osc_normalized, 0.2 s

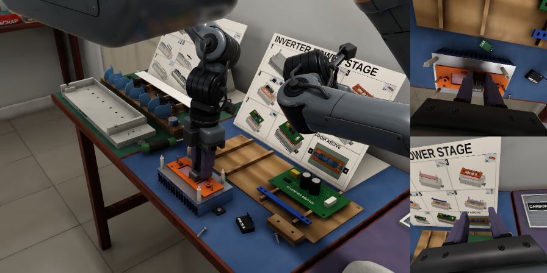R 474 -101 206, 76 0 -65, 0 -100 0, 42. L 254 103 64, -7 1 -100, -17 -98 1, 25. Base. Camera -281 -431 601, 62 60 -51, 70 -72 -1

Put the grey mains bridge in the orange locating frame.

[0.000, 0.000, 0.000, 0.000, 0.000, 0.000, 0.11, -0.001, 0.002, -0.030, 0.002, 0.010, 0.000, 0.57, 0.000, 0.000, 0.000]
